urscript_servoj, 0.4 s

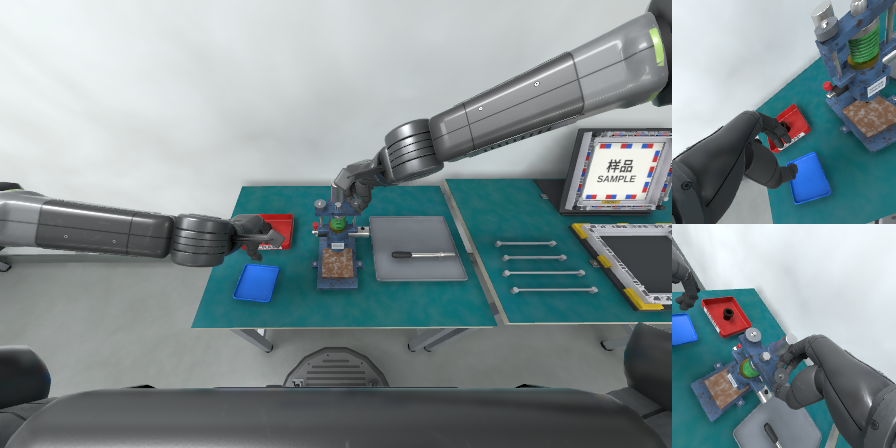R joints 132 23 -136 120 67 -34 83, 429 -49 1057, -1 0 -100, 89 45 -1, 18, tips 15 31 124, 24 65 125, 6 63 125, -10 43 56, -22 42 51. L joints 103 54 -122 140 38 -72 99, 358 185 971, 0 0 -100, -100 0 0, 32, tips 15 -23 124, 24 -70 125, 7 -70 125, -10 -40 66, -21 -39 59. Torso joints 359. Base. Head 0 52. Camera 70 0 1444, 61 0 -79, 0 -100 0
servoj([2.2998, 0.3972, -2.3704, 2.0963, 1.1751, -0.5960, 1.4446]) # right
rq_move(207) # right
set_thumb([0.015, 0.031, 0.124]) # right
set_index([0.024, 0.065, 0.125]) # right
set_middle([0.006, 0.063, 0.125]) # right
set_ring([-0.010, 0.043, 0.056]) # right
set_little([-0.022, 0.042, 0.051]) # right
servoj([1.7911, 0.9506, -2.1367, 2.4490, 0.6606, -1.2632, 1.7315]) # left
rq_move(170) # left
set_thumb([0.015, -0.023, 0.124]) # left
set_index([0.024, -0.070, 0.125]) # left
set_middle([0.007, -0.070, 0.125]) # left
set_ring([-0.010, -0.040, 0.066]) # left
set_little([-0.021, -0.039, 0.059]) # left
set_torso([0.359])
set_base([0.000, 0.000, 0.0000])
set_head([-0.0012, 0.9084])

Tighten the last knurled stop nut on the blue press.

servoj([2.1810, 0.1954, -2.1596, 1.9899, 1.3909, -1.2821, 2.1852]) # right
rq_move(246) # right
set_thumb([0.019, 0.055, 0.115]) # right
set_index([0.022, 0.052, 0.121]) # right
set_middle([0.006, 0.052, 0.121]) # right
servoj([1.7911, 0.9485, -2.1360, 2.4462, 0.6629, -1.2623, 1.7307]) # left
set_thumb([0.015, -0.023, 0.125]) # left
set_ring([-0.010, -0.040, 0.065]) # left
